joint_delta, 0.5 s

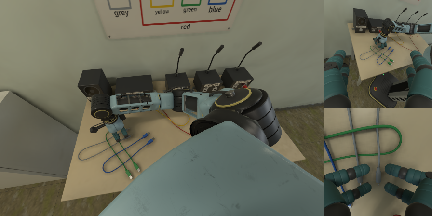R joints 41 24 -59 103 47 -103 75, 414 -69 21, 0 -1 -100, 97 -24 0, 21, tips 18 -20 108, 19 18 108, -19 19 108, -19 -19 108. L joints 88 119 -71 126 -26 73 -132, 325 296 361, 31 -81 -49, -81 -49 31, 112, tips 19 66 131, 19 -66 131, -19 -66 131, -19 66 131. Torso joints 651. Base. Head -45 56. Camera 102 -49 579, 39 -40 -83, -71 -71 0

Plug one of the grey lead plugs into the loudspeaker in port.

R485498486471480536486493t500502501i500499501m500499501r500501501
